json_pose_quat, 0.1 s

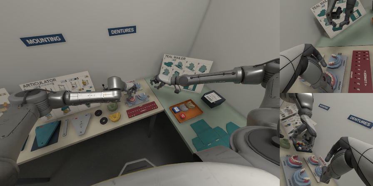R 621 -234 1020, 33 40 -85, 54 66 52, 6, tips 17 35 123, 19 66 124, 7 47 80, -10 44 71. L 604 -70 965, -7 -12 -99, -76 64 -3, 17, tips 16 -27 123, 17 -74 124, 6 -47 80, -11 -43 71. Base. Head -12 48. Camera 133 -19 1525, 65 -14 -75, -21 -98 0
{"right": {"position": [0.621, -0.234, 1.020], "rotation": [0.091, 0.325, 0.906, 0.256], "gripper": 0.006, "thumb": [0.017, 0.035, 0.123], "index": [0.019, 0.066, 0.124], "middle": [0.007, 0.047, 0.080], "ring": [-0.010, 0.044, 0.071]}, "left": {"position": [0.604, -0.070, 0.965], "rotation": [0.056, 0.420, -0.905, 0.043], "gripper": 0.017, "thumb": [0.016, -0.027, 0.123], "index": [0.017, -0.074, 0.124], "middle": [0.006, -0.047, 0.080], "ring": [-0.011, -0.043, 0.071]}, "base": [0.000, 0.000, 0.000], "head": [-0.216, 0.843]}

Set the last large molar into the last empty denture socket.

{"done": true}
